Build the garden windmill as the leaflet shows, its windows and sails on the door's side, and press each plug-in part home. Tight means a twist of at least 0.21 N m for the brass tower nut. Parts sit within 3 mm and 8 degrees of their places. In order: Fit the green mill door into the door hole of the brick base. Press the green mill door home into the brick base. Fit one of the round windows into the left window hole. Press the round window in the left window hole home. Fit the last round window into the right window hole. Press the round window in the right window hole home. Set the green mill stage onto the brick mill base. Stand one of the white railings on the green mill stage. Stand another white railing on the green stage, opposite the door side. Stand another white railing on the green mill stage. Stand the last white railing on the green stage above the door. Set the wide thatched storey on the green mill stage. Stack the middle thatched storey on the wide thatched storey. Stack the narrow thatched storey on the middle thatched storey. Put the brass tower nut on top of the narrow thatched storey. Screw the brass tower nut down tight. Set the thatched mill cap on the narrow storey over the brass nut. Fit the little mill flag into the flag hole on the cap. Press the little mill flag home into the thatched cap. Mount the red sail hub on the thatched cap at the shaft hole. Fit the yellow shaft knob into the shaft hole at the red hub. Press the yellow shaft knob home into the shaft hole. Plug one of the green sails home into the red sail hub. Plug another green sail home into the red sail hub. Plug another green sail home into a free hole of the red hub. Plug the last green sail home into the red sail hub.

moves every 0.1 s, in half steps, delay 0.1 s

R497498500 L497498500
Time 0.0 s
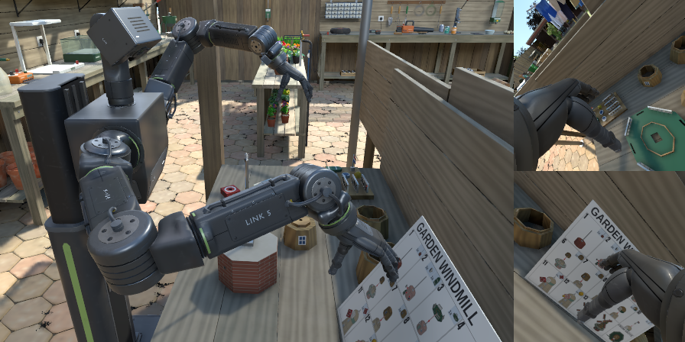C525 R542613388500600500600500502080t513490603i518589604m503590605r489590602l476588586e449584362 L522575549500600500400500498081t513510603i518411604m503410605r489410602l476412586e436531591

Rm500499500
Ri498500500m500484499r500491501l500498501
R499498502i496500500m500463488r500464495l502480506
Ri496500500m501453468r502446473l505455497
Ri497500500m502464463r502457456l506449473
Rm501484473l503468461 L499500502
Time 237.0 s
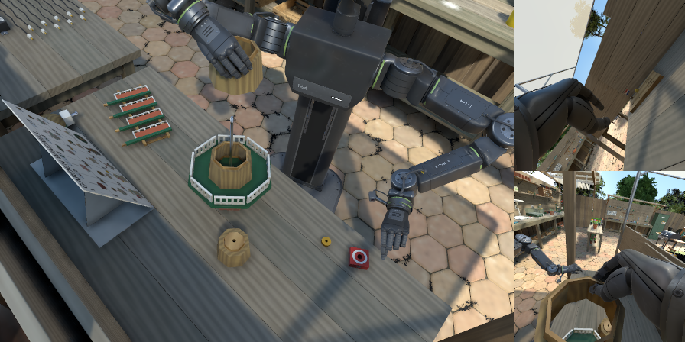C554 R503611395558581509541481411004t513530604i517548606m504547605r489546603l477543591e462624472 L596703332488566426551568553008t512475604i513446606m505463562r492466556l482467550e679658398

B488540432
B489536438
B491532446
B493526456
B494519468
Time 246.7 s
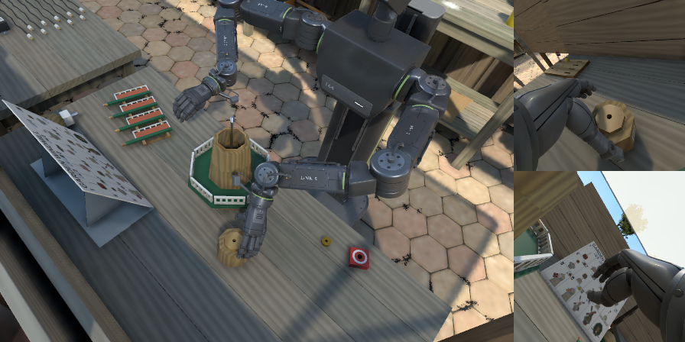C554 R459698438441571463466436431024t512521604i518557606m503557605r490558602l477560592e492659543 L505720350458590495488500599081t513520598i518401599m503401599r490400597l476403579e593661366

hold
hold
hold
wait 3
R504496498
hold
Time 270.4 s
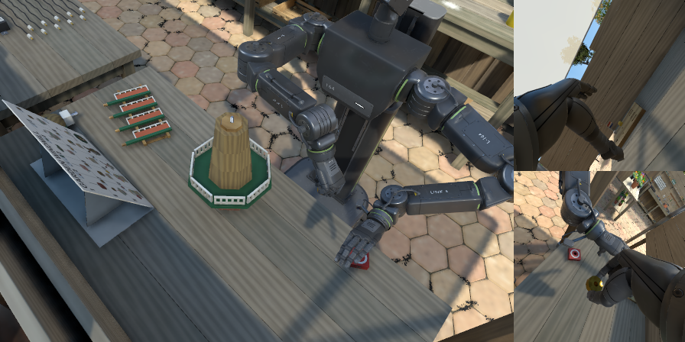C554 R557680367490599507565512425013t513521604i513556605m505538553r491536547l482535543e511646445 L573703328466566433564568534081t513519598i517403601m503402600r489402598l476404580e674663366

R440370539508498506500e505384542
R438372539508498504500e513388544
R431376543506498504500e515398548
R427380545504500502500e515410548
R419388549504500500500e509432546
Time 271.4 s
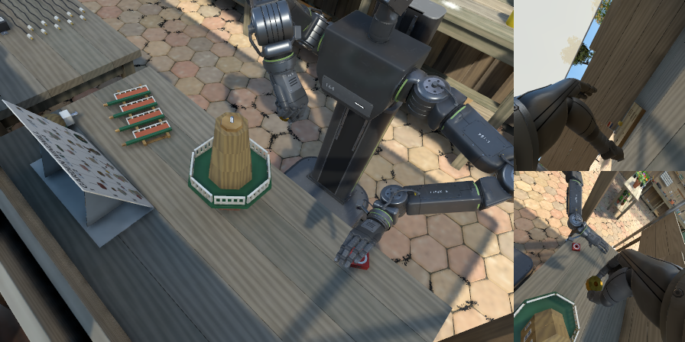C554 R526635386488598513567518428013t513521604i513556605m505538553r491536547l482535543e514607466 L573703328466566433564568534081t513519598i517403601m503402600r489402598l476404580e675663366

R413488553492496490500e475492550
R419510551490494490500e449518547
R423536549490494490500e425544551
R423554549488494488500e421554557
R427564547486494488500
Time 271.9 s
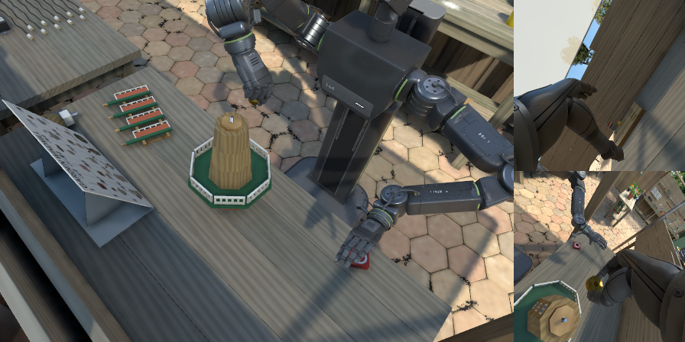C554 R508635396494600506570508429013t513521604i513556605m505538553r491536547l482535543e508605477 L573703328466566433564568534081t513519598i517403601m503402600r489402598l476404580e674663366

R433566543486492490500
R454560533490494492500
R472552522494496496500e464544524
R488534512e478532512
hold
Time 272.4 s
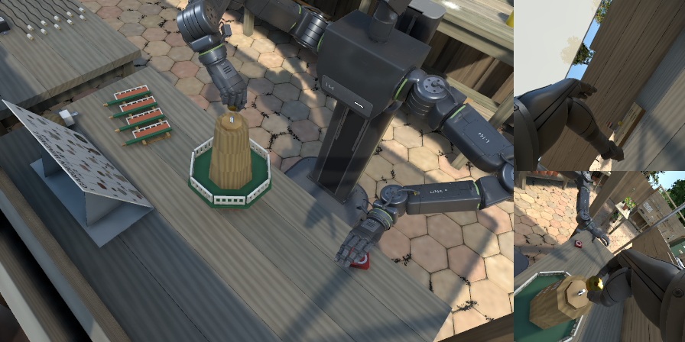C554 R497648402501600499573498432013t513521604i513556605m505538553r491536547l482535543e495616488 L573702328466566433564568534081t513519598i517403601m503402600r489402598l476404580e675662366

hold
hold
hold
R500508502500500498500
R500518502500500496500
R500522502
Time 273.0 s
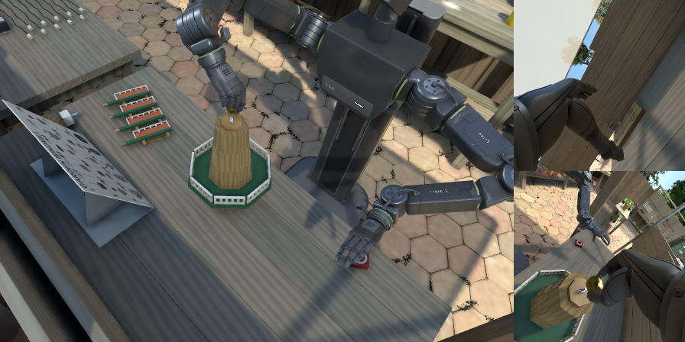C554 R497650403501600498573498432013t513521604i513556605m505538553r491536547l482535543e494618488 L573702328466566433564568534081t513519598i517403601m503402600r489402598l476404580e675663366

R500518502
R500512502
R502508502
R502508502
R500510504
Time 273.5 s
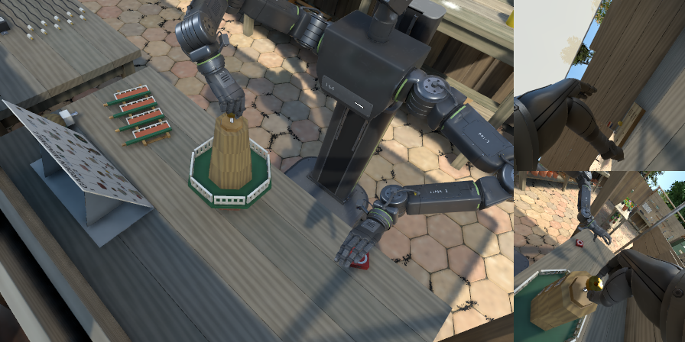C554 R497653402502600499573497432013t513521604i513556605m505538553r491536547l482535543e493620489 L573703328466566433564568534081t513519598i517403601m503402600r489402598l476404580e675663366

hold
hold
hold
R502498502
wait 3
R500508504
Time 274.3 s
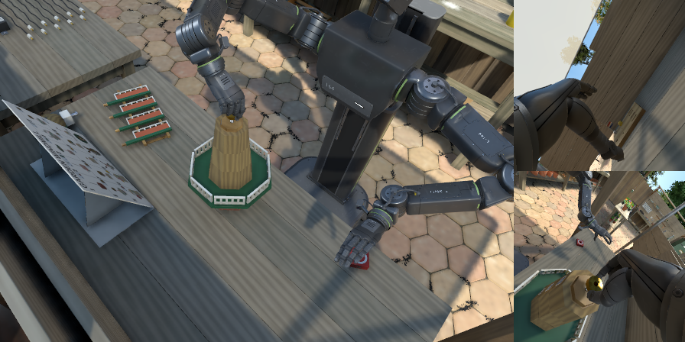C554 R497655402502600499573497432013t513521604i513556605m505538553r491536547l482535543e492621489 L573703328466566433564568534081t513519598i517403601m503402600r489402598l476404580e675663366

R502516504t501511498i502488497
R500516504t500504499i500496499
Rt500499500i500501500
Rt500499500i500501500
R502500502t500498500i500502500
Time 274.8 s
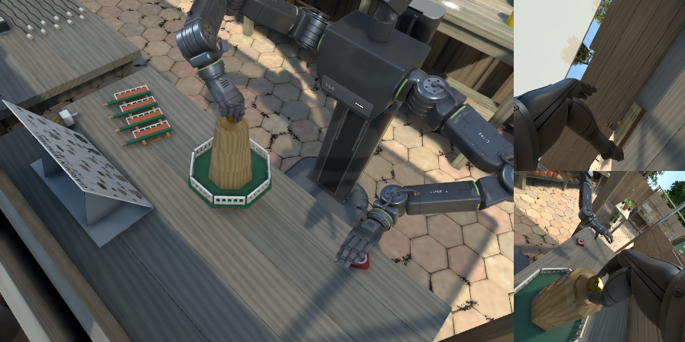C554 R497657402503600499573497432015t513519604i513558605m505538553r491536547l482535543e491622489 L573703328466566433564568534081t513519598i517403601m503402600r489402598l476404580e675663366

Rt500498500i500502500
Rt500495500i500506500m500500501r500499501l500500501
Rt500490500i500511500m500499505r500498503
Rt500489500i500512500m500500505r500499505l500499503
Rm500500505l501497504
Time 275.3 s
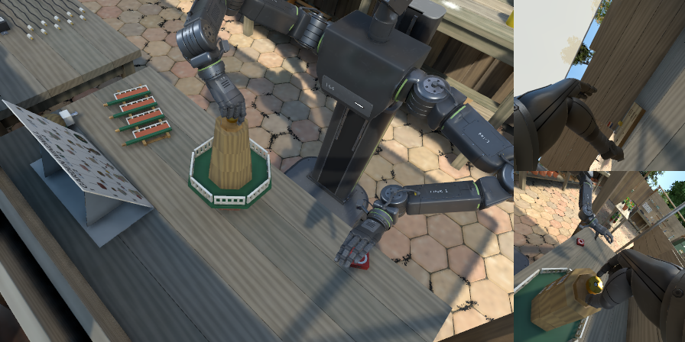C554 R497657402502600499573497432027t513512604i513566606m505537556r491534549l481535543e491622489 L573703328466566433564568534081t513519598i517403601m503402600r489402598l476404580e675663366

Rm500500505r500500502l501498505
Rm500499504r500501503
hold
Rr500500502l500500501
Rl500500501
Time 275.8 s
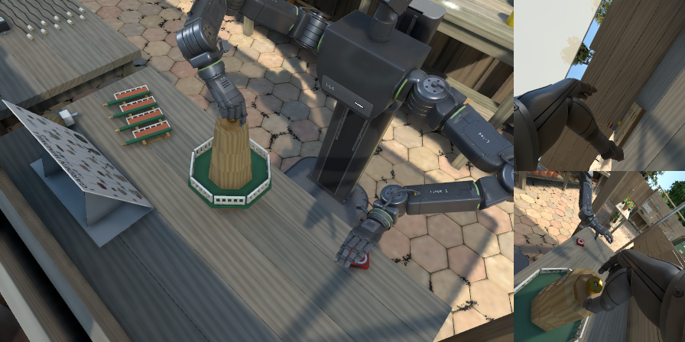C554 R497657402502600499573497432035t512506604i513572606m505536562r491535554l482532549e491622489 L573703328466566433564568534081t513519598i517403601m503402600r489402598l476404580e675663366

Rr500500501
Rr500500501
hold
Rr500499501
R506498500
R512500492502500504500
R528500492504500506500e512484486
R544500497e510484496
R552498497e504494496
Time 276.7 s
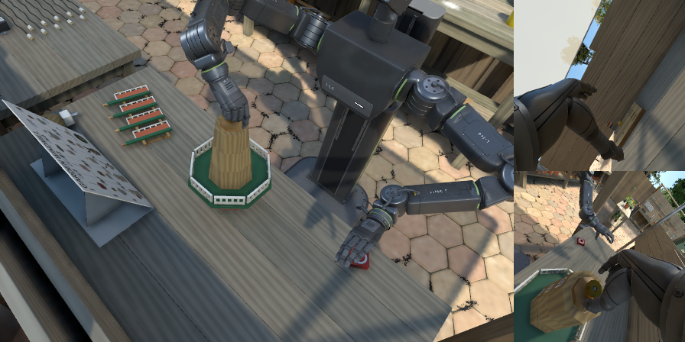C554 R500658401500600500573500432035t512506604i513572606m505536562r491534556l482532550e492621488 L573703328466566433564568534081t513519598i517403601m503402600r489402598l476404580e675663366

R550500485e502504484
R536500468
R515500452t500507501
R489500452t497509501
R464500466t492509500
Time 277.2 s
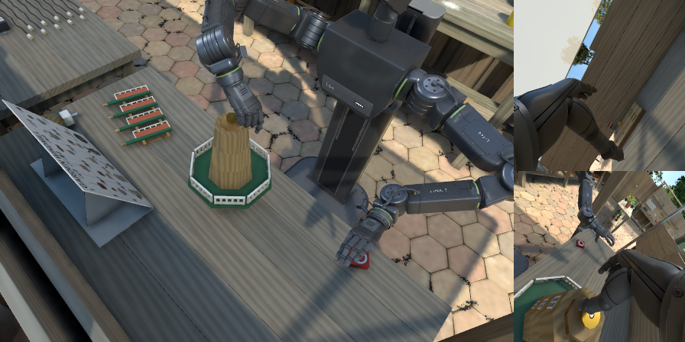C554 R507657396500600501573501432038t521503604i513572606m505536562r491534556l482532550e494620484 L573702328466566433564569534081t513519598i517403601m503402600r489402598l476404580e674663366

R450502491
R450502521t490498499
R469498544t496496500e488500534
R497496554498500500500t500494500e487494548
R523496546e491488544
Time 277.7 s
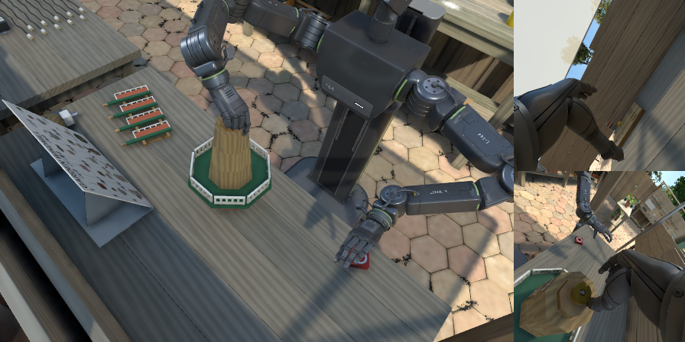C554 R499658397500600500573500432032t508510604i513572606m505536562r491534556l482532550e493623482 L573703328466566433564568534081t513519598i517403601m503402600r489402598l476404580e674663366

R544500529t505497500
R548500503t508500501
R544500477t508503501
R527498458t505506501
R501500450t502509501
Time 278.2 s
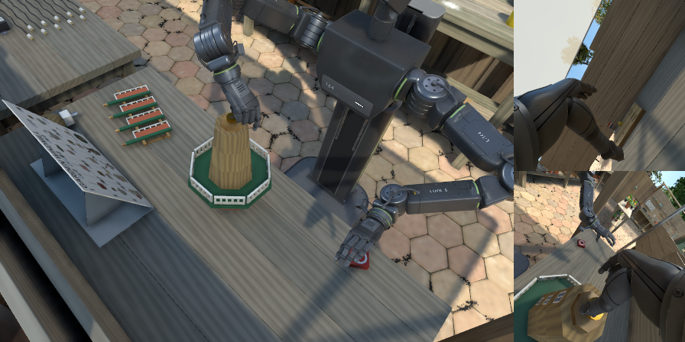C554 R506658399500600500573500432043t516499604i513572606m505536562r491534556l482532550e492621487 L573702328466566433564568534081t513519598i517403601m503402600r489402598l476404580e674662366

R474500460t497510501
R454502477t494507500e506512468
R450502505t492501500e498508494
R458502533t490496500e490504524
R479500552t491491500e485500542
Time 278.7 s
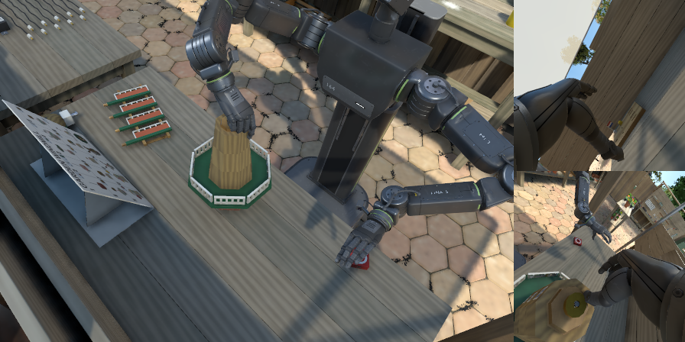C554 R501657393500600500573500432023t516518604i513572606m505536562r491534556l482532550e494622480 L573703327466566433564568535081t513519598i517403601m503402600r489402598l476404580e674663366

R507502556t495486500e487496550
R531500542t501485500
R550498519t507489500
R550498489t509496501
R536498462t509501501
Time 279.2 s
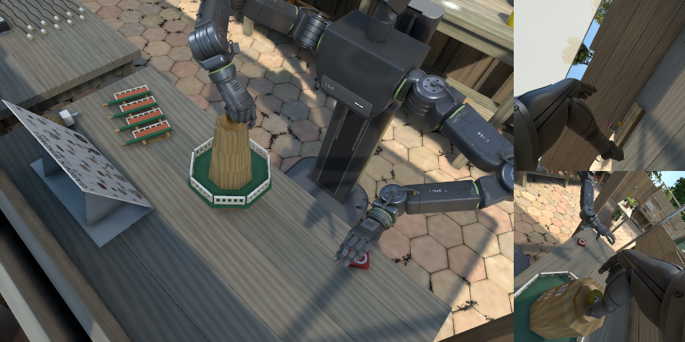C554 R504658401500600500573500432043t507499604i513572606m505536562r491534556l482532550e492621488 L573702328466566433564568534081t513519598i517403601m503402600r489402598l476404580e675663366

R513500452t506505501
R485500452t501508500
R462500470t495510501
R448502491t490509501e500510482
R452504517t487504501e494506510
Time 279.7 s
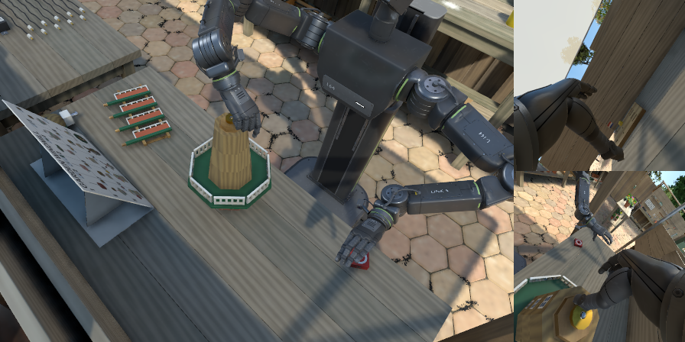C554 R505657394500600500573500431034t528508604i513572606m505536562r491534556l482532550e494622481 L574702328466566433564569534081t513519598i517403601m503402600r489402598l476404580e674663366

R465504542t484497500e488500534
R489504554t485486501
R515502552t487479501
R536502534t494473501
R542504509t500469501
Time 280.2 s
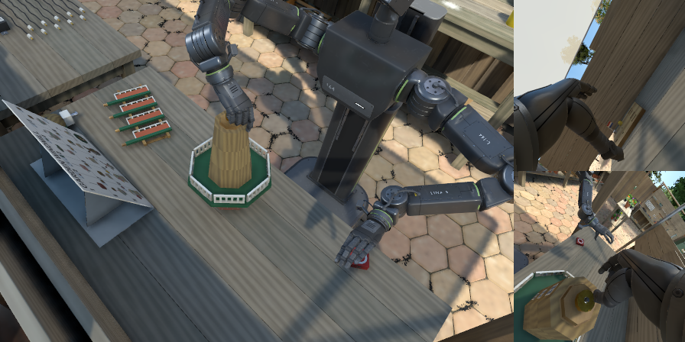C554 R502657399500600500573500432016t503525601i513572606m505536562r491534556l482532550e492622486 L573703328466566433564568534081t513519598i517403601m503402600r489402598l476404580e674663366

R532506482t504469500
R514506464t509472500
R490506462t514477500e513504450
R468502472t518481499
R460500488t520484498
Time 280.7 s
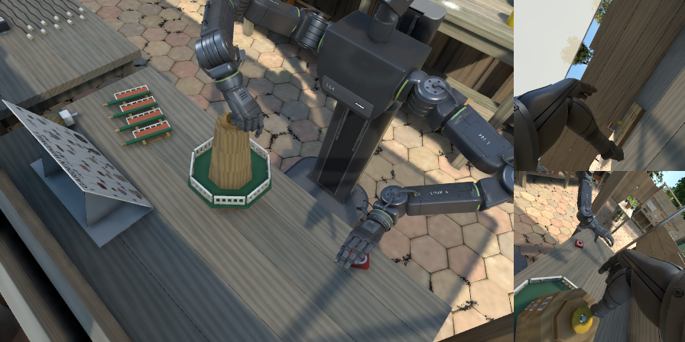C554 R506658394500600500574500432038t502504603i513572606m505536562r491534556l482532550e494621482 L573703328466566433564568535081t513519598i517403601m503402600r489402598l476404580e674663366

R470500498t518489498
Rt516494498
Rt513498498
hold
R504498504t508501499
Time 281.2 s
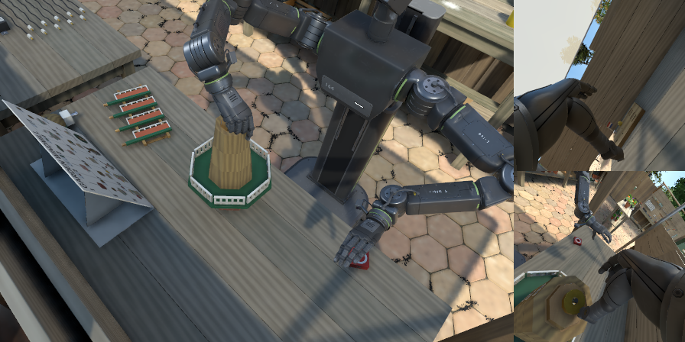C554 R501658392500600500573500432048t515493602i513572606m505536562r491534556l482532550e494623479 L573703328466566433564568534081t513519598i517403601m503402600r489402598l476404580e674662366

Rt507502500
Rt506503500
R494496516t504503501
R482496530t503504501
R485498544t501504500
R499498552
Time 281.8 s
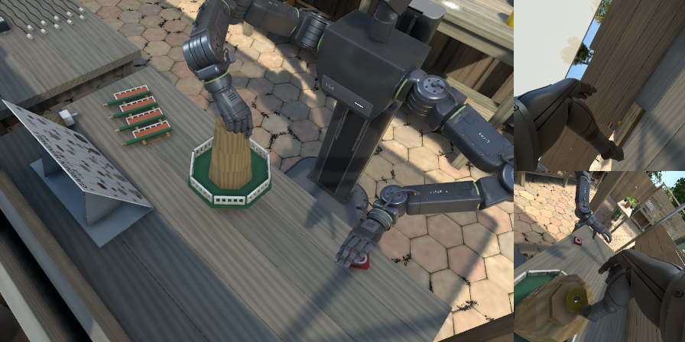C554 R500658394500600500574500432045t513497602i513572606m505536562r491534556l482532550e493623481 L573703328466566433564568534081t513519598i517403601m503402600r489402598l476404580e675662366

R521500544t501502500e493490542
R540500528t499505502
R546500501t498506503
R540500476t498506502
R520498460t499505501
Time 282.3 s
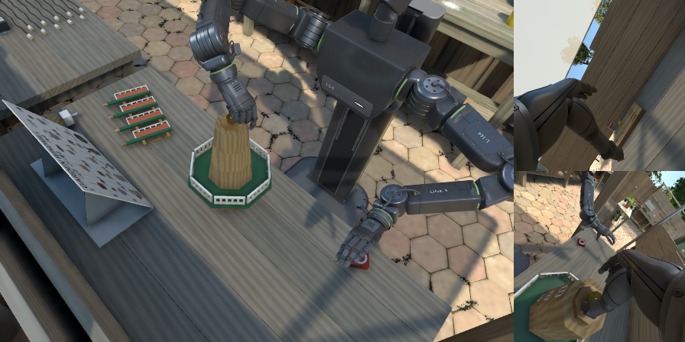C554 R504658401500600500573500432040t514501604i513572606m505536562r491534556l482532550e492621488 L573702328466566433564568534081t513519598i517403601m503402600r489402598l476404580e675663366

R499500452t497507501
R472500462t494508500
R454502477
R450502507t488500499e496508498
R458502535t491496499e490502524
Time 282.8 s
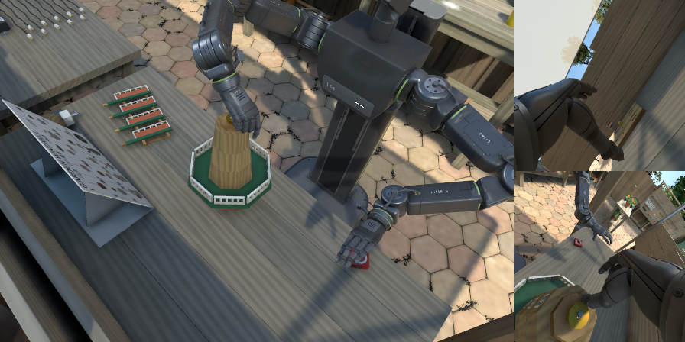C554 R504658393500600500573500432029t517513605i513572606m505536562r491534556l482532550e494623480 L574703328466566433564568535081t513519598i517403601m503402600r489402598l476404580e674663366

R483498552t495495500
R511496552t499495500
R536498536t503495501
R548500515t505498501
R546500487t507501501
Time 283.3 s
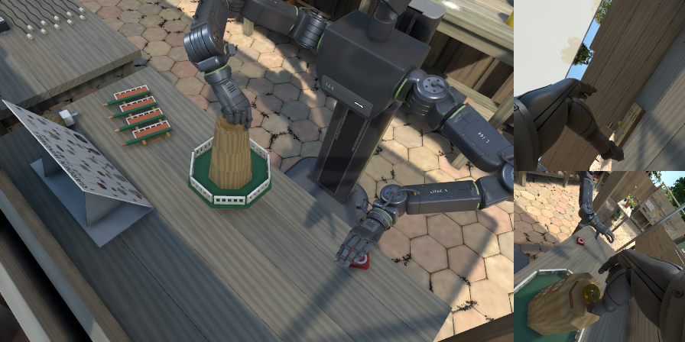C554 R501658400500600500573500432038t505503604i513572606m505536562r491534556l482532550e492622488 L573702328466566433564568534081t513519598i517403601m503402600r489402598l476404580e675662366

R536500464t508506501
R513500452t505510501e517500448
R487500450t500513501e517504446
R462500468t495512500
R448500491
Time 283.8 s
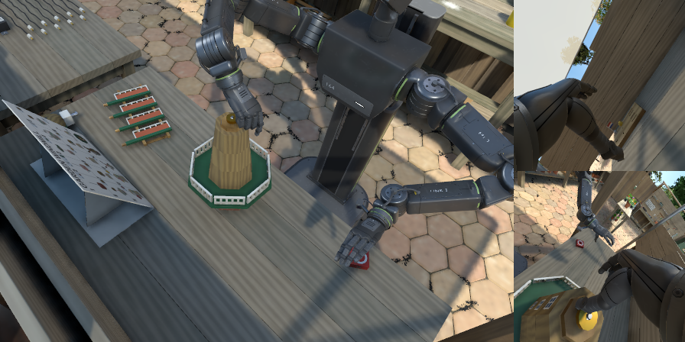C554 R507658395500600500573500431037t524505604i513572606m505536562r491534556l482532550e494621482 L573702328466566433564569534081t513519598i517403601m503402600r489402598l476404580e674663366

R454502523t490499500
R469502546t491495500
R497500554t494490500
R523500548t499487500
R544498527t505488501e500488524
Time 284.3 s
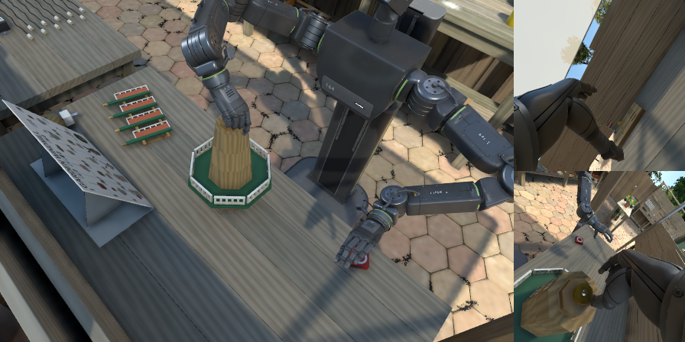C554 R499658397500600500573500432027t504515603i513572606m505536562r491534556l482532550e492623485 L573703328466566433564568534081t513519598i517403601m503402600r489402598l476404580e675663366

R552498503t510494501
R542498475t512500501
R525500454t509505501
R497500450t503507501
R471500458t497509501
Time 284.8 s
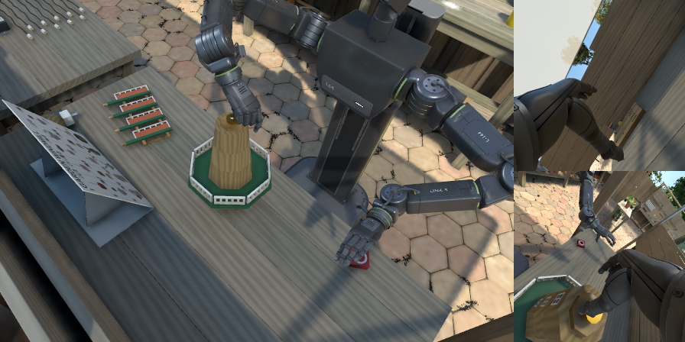C554 R507658398500600500573500432044t518498604i513572606m505536562r491534556l482532550e493621485 L573702328466566433564568534081t513519598i517403601m503402600r489402598l476404580e674663366

R456500481t493512501
R452502505t485513501e496508498
R464504528t483513501
R479504542t481504501i500499500
R483504546t484495501i500496500
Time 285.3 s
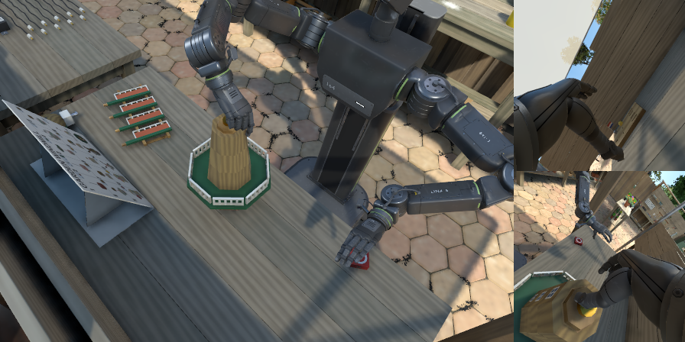C554 R501658396500600500573500431031t528510604i513572606m505536562r491534556l482532550e493623482 L574702328466566433564569534081t513519598i517403601m503402600r489402598l476404580e674662366

R477502544t487490501
R476502532i500496500
Rt495505500i500499500
Rt499512499i500494499m500500499r500500498l500501499
Rt500501500i500499500m500500501r500501500l500500501
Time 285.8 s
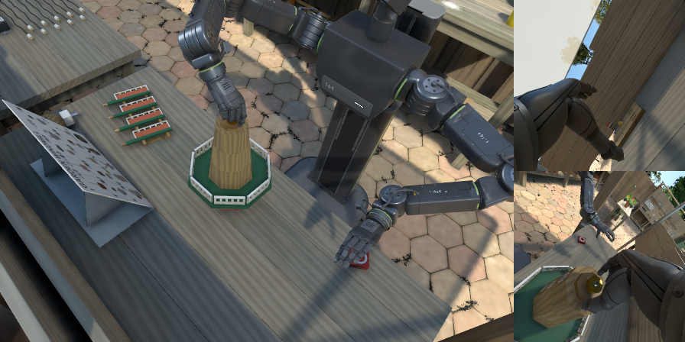C554 R497659403500600500573500432034t513505605i513568606m505536562r491534556l482532550e490623489 L573703328466566433564568534081t513519598i517403601m503402600r489402598l476404580e674662366

Rt500502500r500500501l500500501
Rm500500501r500500501
hold
hold
Rt500502500i500498500
